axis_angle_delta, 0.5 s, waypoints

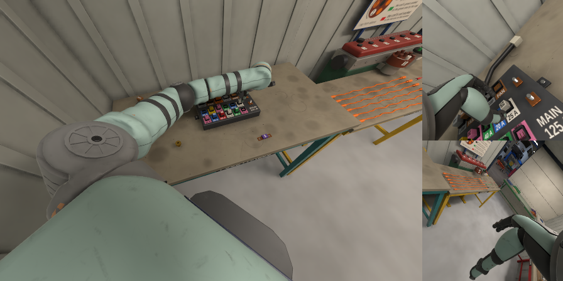R 356 -473 358, 0 0 -100, 91 -42 0, 81, tips 13 -10 103, 18 89 104, 3 90 105. L 611 258 83, -1 6 -100, -54 -84 -4, 22, tips 13 -15 104, 13 -63 105, 6 -37 62. Base. Camera 80 40 555, 43 33 -84, 57 -82 -3

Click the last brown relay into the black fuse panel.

right position: 0.0 0.0 0.0; rotation: -0.22 -0.97 0.09 0.1
left position: 0.0 -0.1 3.6; rotation: -0.13 0.90 0.43 0.1; gripper: 2.2; thumb: 0.0 0.0 0.0; index: 0.0 -0.1 0.1; middle: 0.0 0.0 0.0
base: 0.0 0.0 0.0
